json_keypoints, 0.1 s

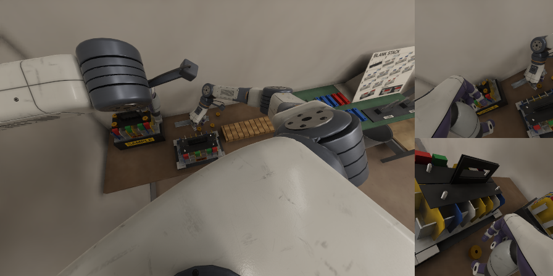R 499 -283 41, 0 2 -100, -11 99 2, 24, tips 15 20 124, 15 74 126, 6 43 74, -10 40 66, -22 39 59. L 392 -82 418, 0 0 -100, -97 24 0, 15, tips 15 -26 124, 15 -68 126, 7 -44 74, -10 -40 66, -22 -39 59. Base. Head -38 61. Camera 102 -40 733, 38 -30 -87, -61 -79 0
{"right": {"points": [499.0, -286.3, 161.3, 501.2, -305.0, 40.8, 496.4, -261.6, 41.9], "thumb": [15.4, 19.8, 124.1], "index": [14.9, 73.6, 125.5], "middle": [6.3, 43.4, 74.1], "ring": [-9.9, 39.9, 66.1], "little": [-21.5, 39.1, 59.2]}, "left": {"points": [391.2, -81.6, 537.9, 374.6, -77.4, 417.8, 408.9, -85.8, 418.0], "thumb": [14.6, -25.7, 124.2], "index": [15.3, -68.4, 125.6], "middle": [6.5, -43.7, 74.3], "ring": [-9.7, -39.9, 65.8], "little": [-21.5, -39.0, 59.3]}, "base": [0.0, 0.0, 0.000], "head": [-0.657, 1.064]}

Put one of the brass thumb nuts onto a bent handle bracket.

{"right": {"points": [499.5, -285.4, 155.3, 501.9, -304.3, 34.8, 497.0, -260.8, 35.9], "thumb": [15.2, 19.9, 124.1], "index": [14.8, 73.7, 125.5], "middle": [6.3, 43.5, 74.2], "little": [-21.0, 38.9, 58.6]}, "left": {"points": [391.4, -81.4, 537.9, 374.7, -77.2, 417.8, 409.0, -85.6, 417.9], "thumb": [14.8, -25.9, 124.3], "index": [15.2, -67.4, 125.5], "middle": [6.4, -43.3, 73.8], "ring": [-9.8, -39.9, 65.7], "little": [-21.4, -39.0, 59.4]}}
